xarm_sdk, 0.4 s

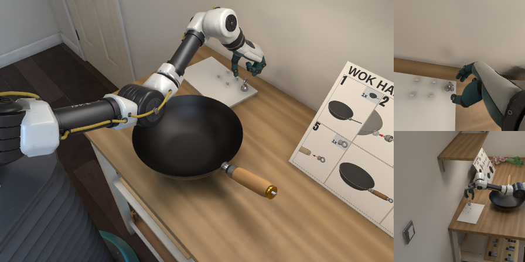R 637 -494 89, 2 8 -100, 54 -84 -6, 42, tips 15 18 124, 24 75 125, 6 75 126, -10 40 66, -21 39 60. Base. Camera -206 -638 732, 63 24 -74, 32 -95 -3
arm.set_servo_cartesian([637.4, -494.5, 88.5, -176.8, -3.5, 32.4])
arm.set_gripper_position(376)
arm.move_thumb(15.1, 17.9, 124.4)
arm.move_index(23.7, 75.2, 125.0)
arm.move_middle(6.4, 75.4, 125.5)
arm.move_ring(-10.0, 40.1, 66.1)
arm.move_little(-21.3, 39.0, 59.8)
base.move(0.0, 0.0, 0.0)

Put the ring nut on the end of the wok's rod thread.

arm.set_servo_cartesian([644.3, -496.1, 82.0, -179.9, 0.0, 30.2])
arm.set_gripper_position(374)
arm.move_thumb(15.0, 18.2, 123.8)
arm.move_index(23.8, 75.3, 125.0)
arm.move_middle(6.3, 76.1, 124.9)
arm.move_ring(-10.1, 40.3, 66.6)
arm.move_little(-21.1, 39.0, 60.4)
